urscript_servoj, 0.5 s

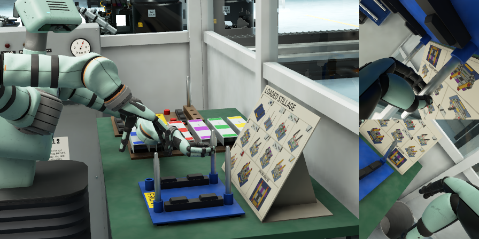R joints 77 147 -66 131 132 -55 22, 334 -446 245, -1 0 -100, 100 0 -1, 81, tips 13 -10 103, 18 89 104, 3 90 105. L joints 70 26 -69 103 1 -51 -2, 554 -121 120, 99 -13 -7, 14 98 11, 12, tips 13 -26 105, 17 -51 105, 4 -49 105. Torso joints 191. Base. Camera 227 -1733 648, 14 96 -26, 99 -15 -3
servoj([1.3517, 2.5638, -1.1454, 2.2855, 2.3059, -0.9534, 0.3763]) # right
rq_move(0) # right
set_thumb([0.013, -0.010, 0.103]) # right
set_index([0.018, 0.089, 0.104]) # right
set_middle([0.003, 0.090, 0.105]) # right
servoj([1.2249, 0.4521, -1.2055, 1.8039, 0.0089, -0.8943, -0.0264]) # left
rq_move(218) # left
set_thumb([0.013, -0.026, 0.105]) # left
set_index([0.017, -0.051, 0.105]) # left
set_middle([0.004, -0.049, 0.105]) # left
set_torso([0.191])
set_base([0.000, 0.000, 0.0000])

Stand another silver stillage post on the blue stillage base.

servoj([1.2278, 0.4534, -1.2047, 1.8060, 0.0148, -0.8961, -0.0277]) # left
rq_move(198) # left
set_thumb([0.013, -0.023, 0.105]) # left
set_index([0.017, -0.055, 0.105]) # left
set_middle([0.004, -0.053, 0.106]) # left
